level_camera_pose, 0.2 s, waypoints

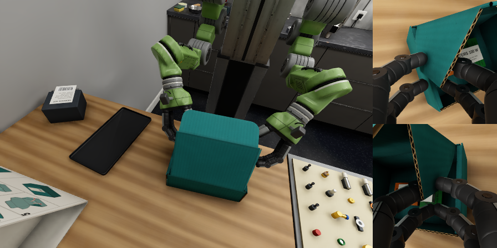R 23 420 332, 23 73 -64, -92 37 10, 0, tips 20 -6 147, 18 8 146, -18 4 146, -18 -6 146. L 235 418 277, -54 77 -35, -79 -32 52, 17, tips 18 16 146, 18 -17 147, -18 -16 146, -18 16 146. Base. Camera 1427, 6 73 68, 100 -9 0
R506605333523573436408537510000t500500500i500500500m500500500r500500500 L559605319446577465421468552017t500500500i500500500m500500500r500500500 B500500500

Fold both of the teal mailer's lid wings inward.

R506604332526575439408538506000t499525485i500466479m500467477r500531479 L558604320446577465420467550015i500502499
